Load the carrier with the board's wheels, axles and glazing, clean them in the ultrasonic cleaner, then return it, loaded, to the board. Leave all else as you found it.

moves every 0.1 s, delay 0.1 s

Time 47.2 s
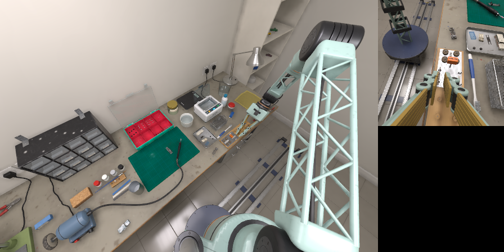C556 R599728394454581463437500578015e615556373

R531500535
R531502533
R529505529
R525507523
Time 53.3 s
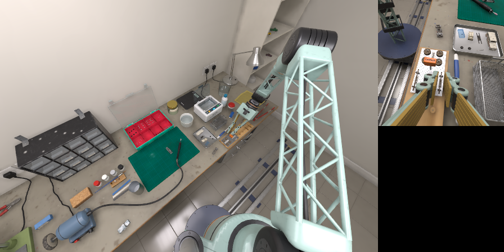C556 R583735398455581463437500577015e604561378

R508483506
R518483513
R528487521
R534494526499500500526
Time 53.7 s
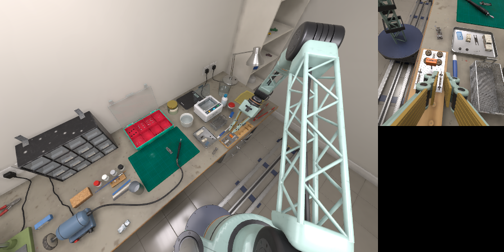C556 R587728402455582464437500577015e605557377

R537498528
R537502529
R536504529501500499500
R531506526502500499500
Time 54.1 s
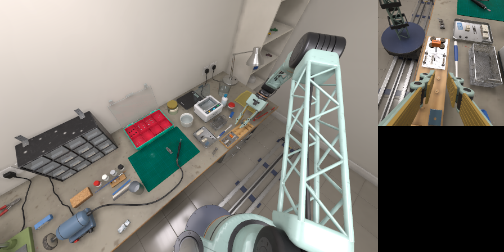C556 R603726413455581462437501577039e612566376

R526507522
R520508516
R513507511
R506504505
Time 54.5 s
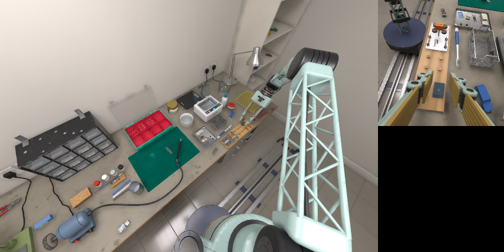C556 R614728423455581463437500577041e617579375

R502502502
hold
hold
hold
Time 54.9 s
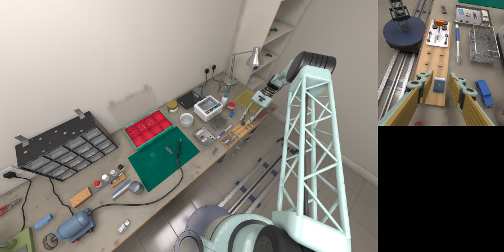C556 R616729424455582464437500577041e618581375

R500502501
R501505501
R501508500
R500509499
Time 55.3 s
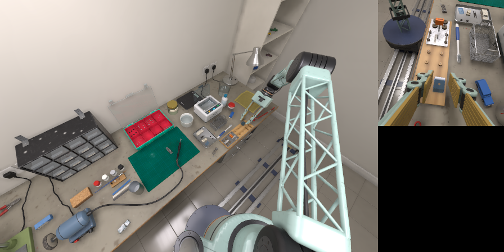C556 R616730425456582464437500577041e618582375

R500508500
R500506500
hold
hold
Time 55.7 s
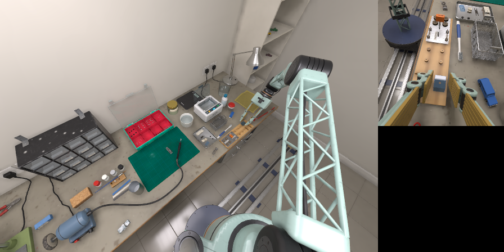C556 R616734424455582464437500577041e618585375

hold
R500500501500500500486
hold
hold
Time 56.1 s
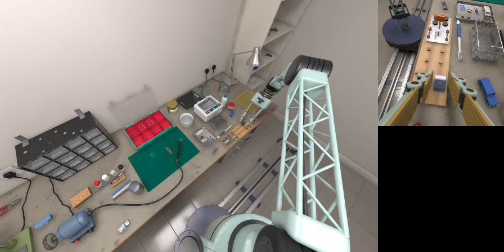C556 R616734424455582464437500577041e618585376

hold
hold
hold
R500496500500500500496
R500490499
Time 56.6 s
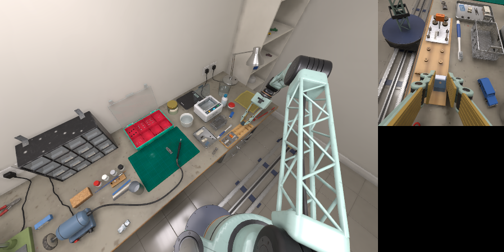C556 R616734424455582464437500577029e618585376

R497483495
R491480489
R482485479
R474492471
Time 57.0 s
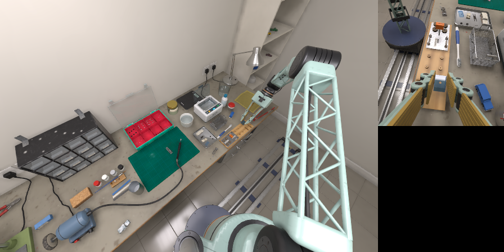C556 R613727421455582465437499578029e618576375

R469497466
R468498464
R470499464
R471499466
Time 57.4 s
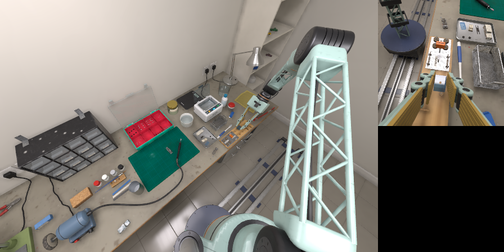C556 R600726406456583465437499578029e613560374

R475499471
R480500477
R486502485
R491504492
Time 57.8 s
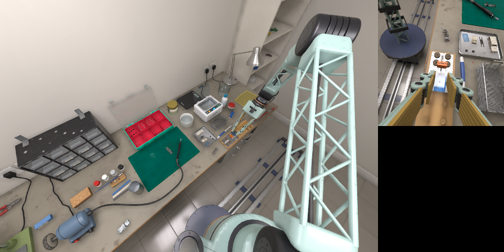C556 R590725394456582464437500578029e608551374

R496503497
hold
hold
hold
R500503500
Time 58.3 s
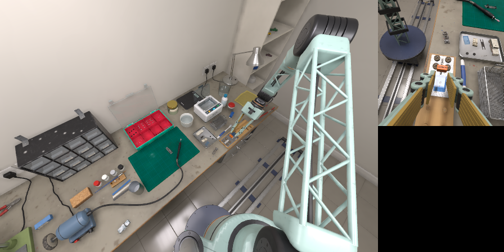C556 R588726393455582464437500577029e607552374

R500506500
R500508500
R500508500
R500507500
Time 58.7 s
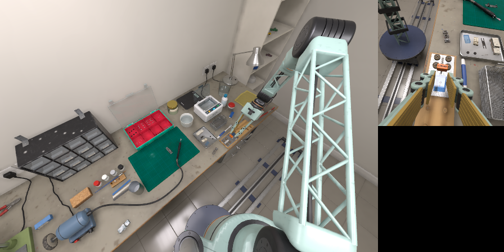C556 R588729393455582463437500577029e607554375

R500507501
R500507500
R500506500
R500504500
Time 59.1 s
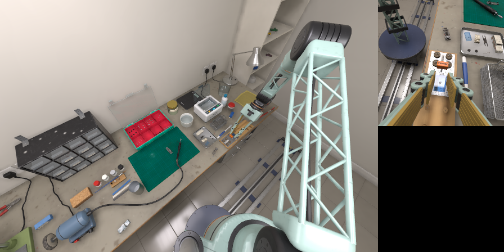C556 R588732393455582463437500577029e608557375

hold
hold
R500500499500500500510
R500500499500500500505
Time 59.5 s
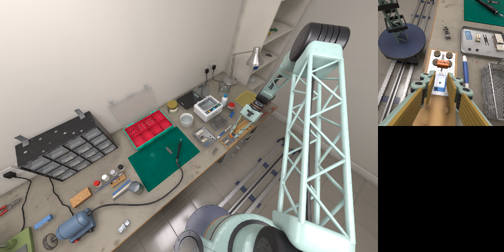C556 R588733393455582464437500577029e608557376

R500500500
hold
hold
hold
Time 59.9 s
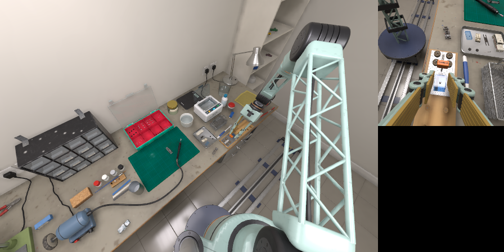C556 R588733393455582464437500577034e608557376

R500499500
R500495500
R500488500
R500479500
R500473500500501500500
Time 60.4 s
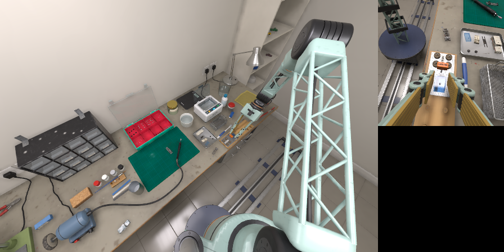C556 R588729393455582464437500577034e608555375

R500474499500505500500
R498479498499510501500
R498488498499515501500
R498496498500517501500
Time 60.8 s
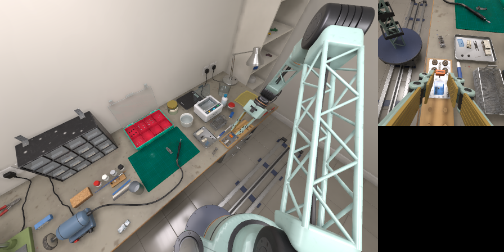C556 R588719392452582469446500584034e608544371

R497500497500517502500
R497500497500518502500
R497500497500518501500
R497499497500517501500
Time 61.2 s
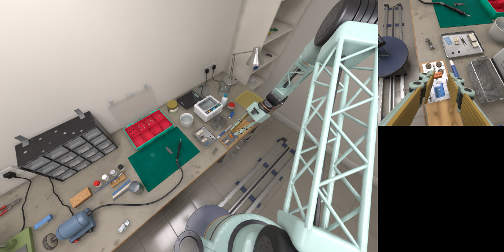C556 R586719391445582483470500595034e615540367

R498500498500517501500
R498500497501518501500
R497500496501518501500
R498499497500517501500
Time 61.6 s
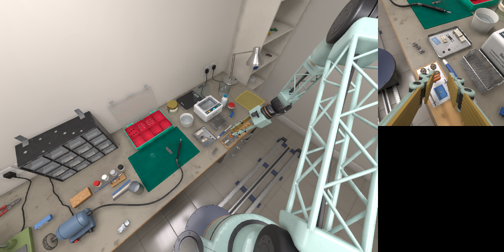C556 R585719390441581501500499600034e621536363

R498499498500517502500
R497500497500517502500
R497500497500517501500
R498500497501518501500
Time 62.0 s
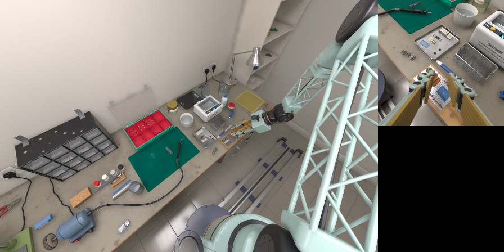C556 R584719389442580514523499597034e624535361

R498499497501518501500
R498500497500517501500
R497500497500517501500
R497500497500517501500
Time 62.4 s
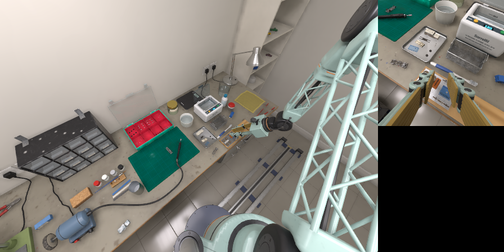C556 R583719387448579531551499586034e626533359

R497500497500517501500
R497500498500517500500
R498501498500517500500
R498502497500515501500
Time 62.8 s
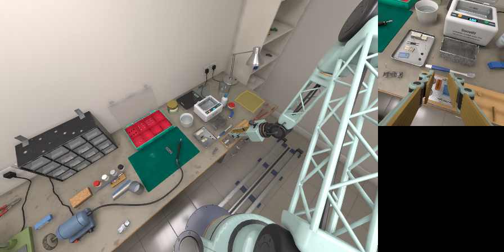C556 R582718386456579542569500572034e625534360

R499507498500509500500
R500509499500504500500
R500507500
hold
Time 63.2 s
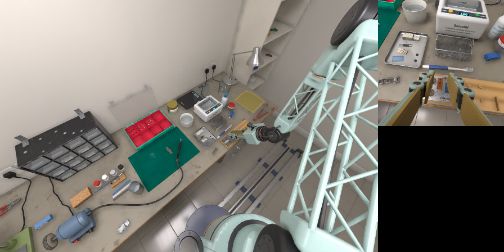C556 R581721385461579548578500563034e623537362

hold
hold
R500503501
R500507501
R500513501
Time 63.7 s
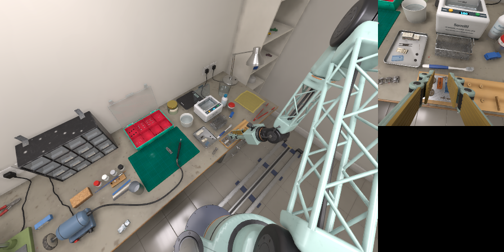C556 R581723386461579547577500563034e624540363

R500515500
R499513500
R500509500
R500504500
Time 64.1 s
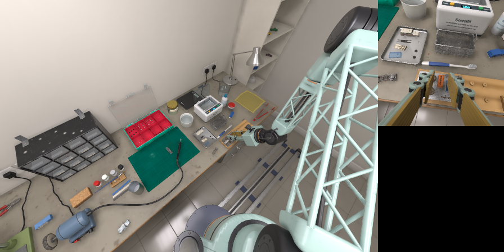C556 R581728386461579547577500564034e624545364

hold
R500500500
R500500500500501500466
hold
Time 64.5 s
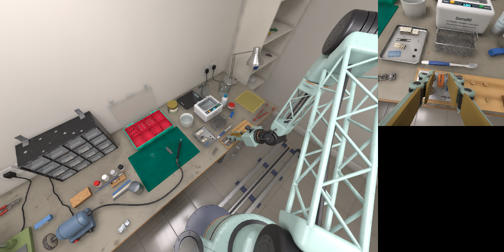C556 R581729386461579548577500563034e624546365

hold
hold
hold
hold
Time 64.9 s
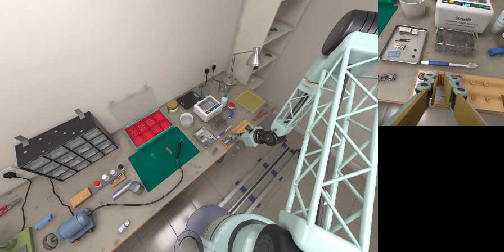C556 R581729386461579548578500563013e624546365

hold
R500495500
R500488501
R499478502
R498470504500499500500
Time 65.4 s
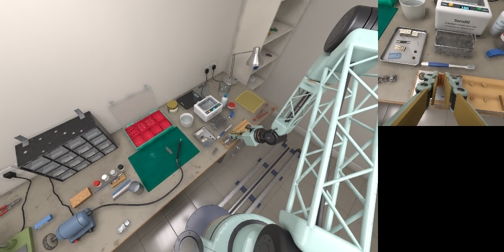C556 R581725386461579548578500563013e624544364

R496464507
R495461511
R492462518
R489466524
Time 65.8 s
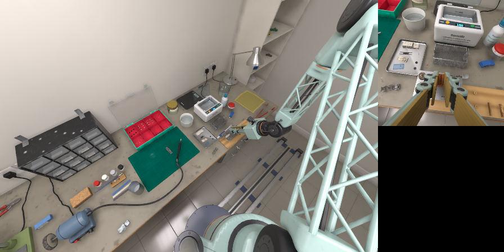C556 R579710390461579547578500563013e618527360

R485477533
R483487539
R481495543
R481497543502500500500
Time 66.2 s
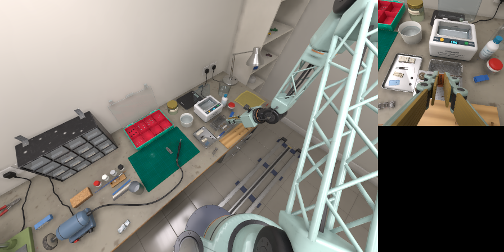C556 R573701405461579546577501564013e605516360

R481498543
R481498542502500500500
R483498536
R487498530
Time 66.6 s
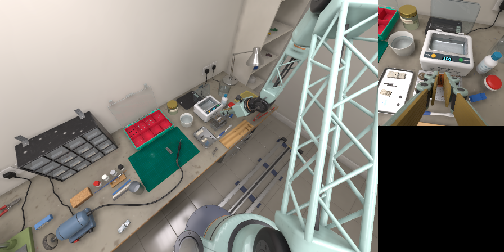C556 R563700425460579546576501565013e591517365

R491498522
R494499514501500500500
R497500506
hold
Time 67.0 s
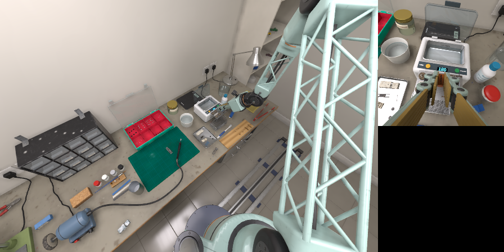C556 R560700432460579547576500565013e587518367

hold
hold
R497499504
R492499510
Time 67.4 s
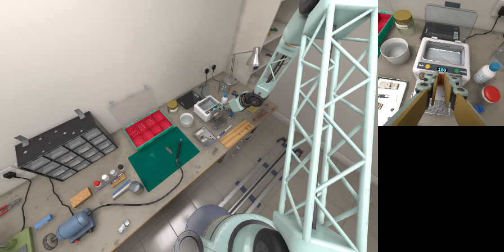C556 R560700432460579547576500564013e587518367

R486500518
R481500524500501500500
R477499529
R475498531
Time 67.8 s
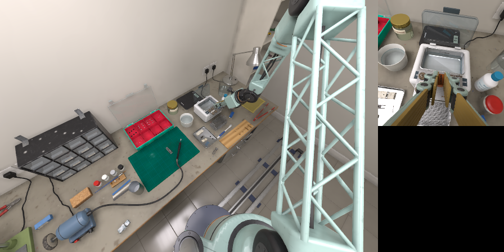C556 R552700443460579546577501564013e579520370

R475498532501501499500
R476499531502502500500
R479504526
R484510520
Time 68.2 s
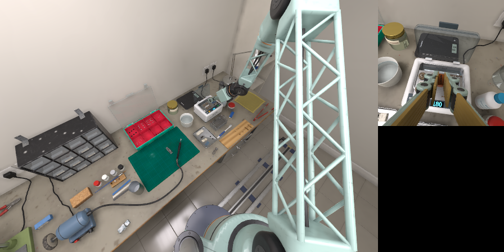C556 R543700455461579547577500563013e571522372

R492516511
R498520503
R501521500
R501522499
